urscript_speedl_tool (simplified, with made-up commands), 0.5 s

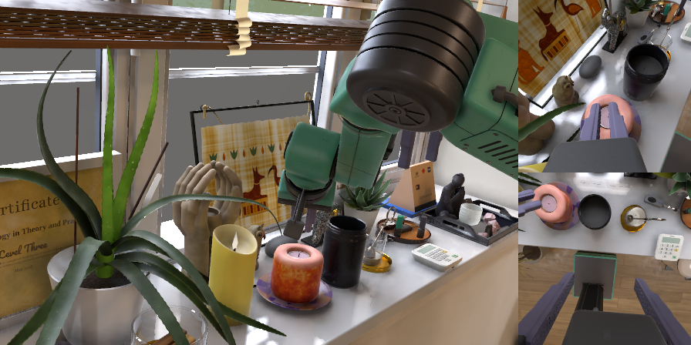R 293 231 891, 0 100 0, 71 0 71, 80. L 109 357 855, 8 73 67, 99 2 -15, 10. Camera 497, 3 30 95, 99 -10 0

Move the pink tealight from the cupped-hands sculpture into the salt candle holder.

right: speedl(in_tool([0.000, 0.000, 0.000, 0.00, 0.00, 0.00]), a=5)
right: rq_move(0)
left: speedl(in_tool([0.016, 0.003, -0.039, 0.01, 0.01, 0.00]), a=5)
left: rq_move(0)
